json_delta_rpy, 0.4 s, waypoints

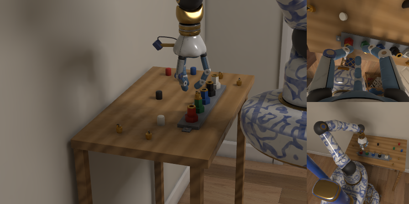R 391 -4 109, 1 0 -100, -30 -95 0, 26, tips 0 -21 146, 19 10 147, -17 11 146. Base. Camera -12 1306 625, 34 -86 -38, -93 -35 -3

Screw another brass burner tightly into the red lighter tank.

{"arm": {"position": {"x": 25.7, "y": 63.2, "z": 1.3}, "rotation": {"roll": -0.2, "pitch": 0.1, "yaw": 43.8}, "thumb": {"thumb_x": 0.0, "thumb_y": 0.3, "thumb_z": 0.0}, "index": {"index_x": 0.5, "index_y": -0.2, "index_z": 0.0}, "middle": {"middle_x": -1.0, "middle_y": 0.0, "middle_z": 0.0}}, "base": {"forward": 0.0, "left": 0.1, "turn_left": 0.0}}
